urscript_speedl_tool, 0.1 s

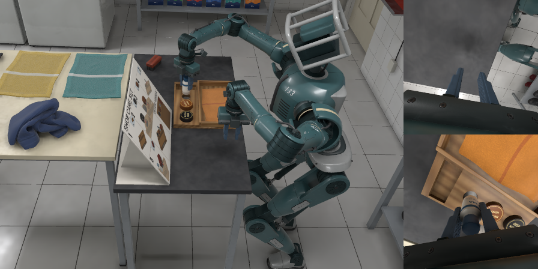R -7 1077 1497, 1 100 -1, 73 -2 -68, 34. L 166 1037 1137, 0 100 0, 100 0 5, 30. Base. Camera 1162, 4 67 74, 100 -6 0

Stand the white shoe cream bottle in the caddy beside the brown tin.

speedl(in_tool([0.003, -0.004, 0.031, 0.00, 0.00, 0.00]), a=5) # right
rq_move(182) # right
speedl(in_tool([0.000, 0.000, 0.000, 0.00, 0.00, 0.00]), a=5) # left
rq_move(186) # left
set_base([0.000, 0.000, 0.00])
